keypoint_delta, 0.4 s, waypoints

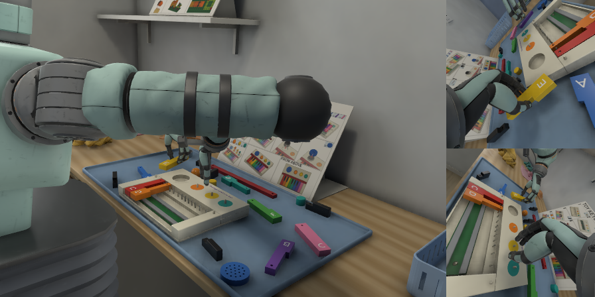R -28 363 860, -1 100 0, -15 0 99, 24, tips 12 21 105, 17 57 106, 3 57 105. L -132 411 1115, 0 100 0, -86 0 52, 16, tips 13 -25 104, 18 -54 105, 3 -54 105. Base. Camera 474, 1 32 95, 100 -4 0

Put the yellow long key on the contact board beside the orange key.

R500500500499500504500500495t500500500i500500500m500500501 L493481416513500494485499504t502484495i499512497m500506498 B500500500
